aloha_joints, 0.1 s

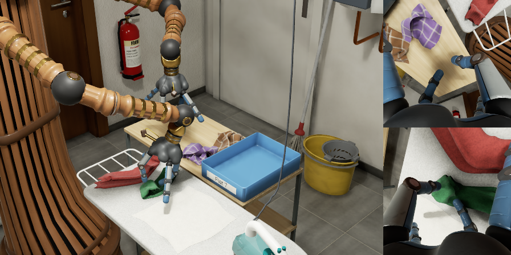R joints 12 68 -105 60 81 -92 3, 667 -92 930, -30 -31 -90, 58 69 -43, 48, tips 0 -32 178, 144 0 160, 0 35 179, -142 0 161. L joints 57 68 -104 116 64 -88 144, 568 217 1037, 0 0 -100, -15 -99 0, 34, tips 0 27 179, 146 0 157, 0 -27 179, -146 0 158. Torso joints 559. Base. Camera 1616 -1398 2124, -44 74 -52, 87 50 -2
[0.993, 1.182, -1.819, 2.024, 1.109, -1.534, 2.506, 0.17, 0.000, 0.027, 0.179, 0.146, 0.000, 0.157, 0.000, -0.027, 0.179, -0.146, 0.000, 0.158, 0.201, 1.190, -1.835, 1.041, 1.410, -1.604, 0.059, 0.24, 0.000, -0.032, 0.178, 0.144, 0.000, 0.160, 0.000, 0.035, 0.179, -0.142, 0.000, 0.161, 0.559, 0.000, 0.000, 0.000]

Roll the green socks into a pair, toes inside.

[0.994, 1.182, -1.819, 2.024, 1.109, -1.534, 2.505, 0.18, 0.000, 0.027, 0.179, 0.146, 0.000, 0.157, 0.000, -0.027, 0.179, -0.146, 0.000, 0.157, 0.305, 1.195, -1.830, 1.193, 1.370, -1.532, 0.112, 0.26, 0.000, -0.036, 0.179, 0.146, 0.000, 0.158, 0.000, 0.035, 0.179, -0.146, 0.000, 0.157, 0.559, 0.000, 0.000, 0.000]
